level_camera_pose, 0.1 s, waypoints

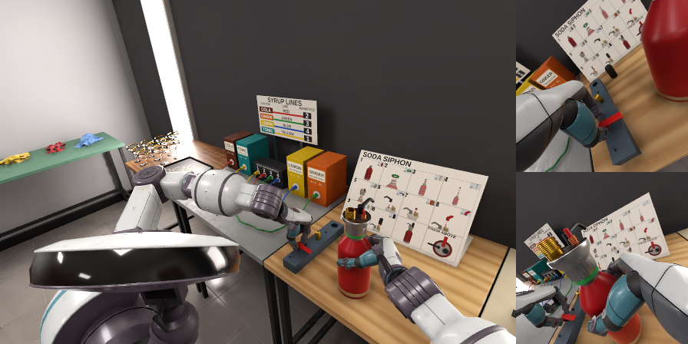R 215 588 626, -57 50 65, 75 0 66, 85, tips 22 5 153, 30 110 154, 6 111 154. L 69 654 766, -5 100 5, -76 0 -66, 1, tips 21 -43 153, 24 -75 155, 9 -54 81. Base. Camera 1577, -5 43 90, 99 11 0
R554647407443550565575500566085t500500500i500500500m500500500 L517664441495600505424500434001t500500500i500500500m500500500 B500500500

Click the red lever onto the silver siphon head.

R554647406443550565575500566071t501531498i499480499m500488499 L518652441495600505424500434000t502481493i503518494m500499498
